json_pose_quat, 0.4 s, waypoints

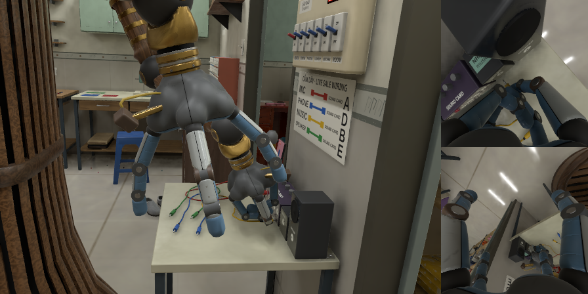R 398 -458 1048, 25 0 -97, 1 100 0, 195, tips 0 -110 179, 109 0 179, 0 109 179, -109 0 179. L 584 -147 824, 43 1 -90, 3 -100 0, 2, tips 0 -2 165, -27 0 110, -1 -24 167, 14 0 140. Base. Camera 356 -945 1248, 11 96 -26, 99 -10 4
{"right": {"position": [0.398, -0.458, 1.048], "rotation": [0.128, 0.003, 0.992, 0.001], "gripper": 0.195, "thumb": [0.000, -0.110, 0.179], "index": [0.109, 0.000, 0.179], "middle": [0.000, 0.109, 0.179], "ring": [-0.109, 0.000, 0.179]}, "left": {"position": [0.584, -0.147, 0.824], "rotation": [0.004, -0.975, -0.015, -0.220], "gripper": 0.002, "thumb": [0.000, -0.002, 0.165], "index": [-0.027, 0.000, 0.110], "middle": [-0.001, -0.024, 0.167], "ring": [0.014, 0.000, 0.140]}, "base": [0.000, 0.000, 0.000]}

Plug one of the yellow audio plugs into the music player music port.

{"right": {"position": [0.398, -0.459, 1.048]}, "left": {"position": [0.595, -0.150, 0.824], "rotation": [-0.003, -0.976, 0.006, -0.216], "gripper": 0.000, "thumb": [0.000, -0.016, 0.151], "index": [-0.026, 0.000, 0.113], "middle": [0.000, -0.004, 0.154], "ring": [0.020, 0.000, 0.130]}}
